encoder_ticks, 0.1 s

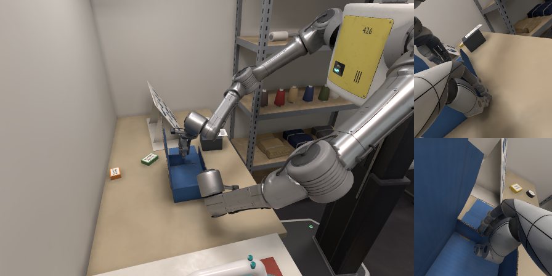R joints 50 22 -72 68 31 -90 146, 700 -174 75, 15 12 -98, 15 -98 -10, 27, tips 15 30 134, 24 73 136, 6 73 135, -11 69 131. L joints 50 30 -91 55 -37 34 79, 584 43 21, 0 -13 -99, -2 99 -13, 5, tips 19 -51 130, 26 -55 135, 5 -89 137, -12 -67 132. Torso joints 914. Base. Camera 643 725 700, -6 -86 -51, -100 7 0
2615,2302,1224,2825,2399,1019,3706,27,15,30,134,24,73,136,6,73,135,-11,69,131,2619,2389,1011,2672,1631,2435,2948,5,19,-51,130,26,-55,135,5,-89,137,-12,-67,132,914,0,0,2048

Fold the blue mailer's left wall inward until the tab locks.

2624,2343,1229,2915,2412,974,3708,28,15,29,135,25,72,136,6,73,135,-11,72,131,2616,2388,1014,2669,1632,2436,2943,0,25,-79,113,18,-28,120,6,-92,137,-11,-52,126,915,0,0,2048
